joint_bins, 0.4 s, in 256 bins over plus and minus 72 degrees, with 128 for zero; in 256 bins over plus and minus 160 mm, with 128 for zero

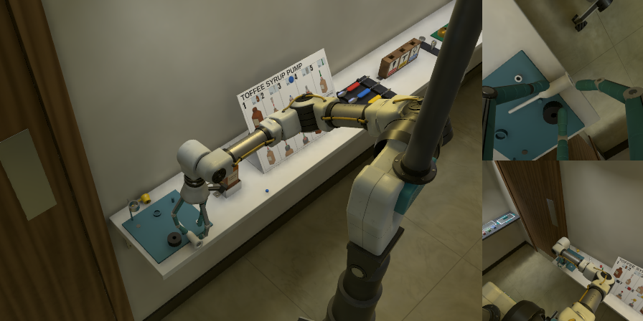R joints 61 11 -84 94 65 -86 -24, 498 127 66, -4 12 -99, -25 96 12, 45, tips 0 -29 200, 25 14 200, -25 14 199. Torso joints 512. Base. Camera -192 815 1410, 41 -55 -73, -79 -61 1

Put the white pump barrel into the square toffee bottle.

125 127 127 125 126 131 126 65 128 128 128 128 128 128 128 128 128 128 128 128 128
